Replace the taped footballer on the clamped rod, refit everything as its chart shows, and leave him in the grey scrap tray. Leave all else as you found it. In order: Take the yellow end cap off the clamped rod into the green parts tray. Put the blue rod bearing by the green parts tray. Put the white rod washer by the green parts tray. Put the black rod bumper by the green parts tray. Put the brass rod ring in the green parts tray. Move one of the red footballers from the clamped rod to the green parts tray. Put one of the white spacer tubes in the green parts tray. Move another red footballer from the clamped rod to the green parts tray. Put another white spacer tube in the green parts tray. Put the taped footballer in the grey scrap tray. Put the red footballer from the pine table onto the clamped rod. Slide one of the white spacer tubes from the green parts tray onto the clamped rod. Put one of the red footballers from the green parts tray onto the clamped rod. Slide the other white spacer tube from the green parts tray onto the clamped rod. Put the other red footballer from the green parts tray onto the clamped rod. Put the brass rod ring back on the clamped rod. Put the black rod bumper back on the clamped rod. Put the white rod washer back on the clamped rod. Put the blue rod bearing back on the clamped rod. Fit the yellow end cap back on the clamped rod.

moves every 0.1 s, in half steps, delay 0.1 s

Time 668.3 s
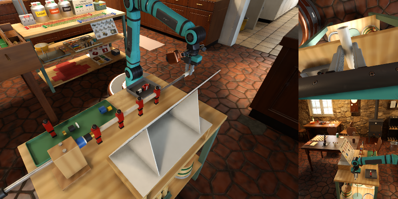C542 R559639466500600500570500428019

R436498440
R420498425
R408498411
R401498407
R399498405
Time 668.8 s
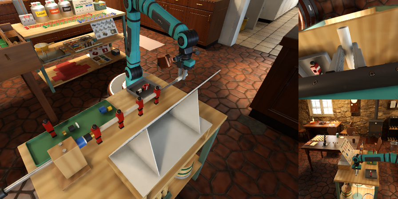C542 R546639452500600500570500429020

R401498407
R408498414
R418498423
R432498436
R442498445
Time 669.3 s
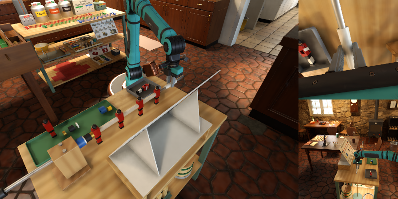C542 R528639435500600500570500429020

R453498459
R467498471
R478498482
hold
hold
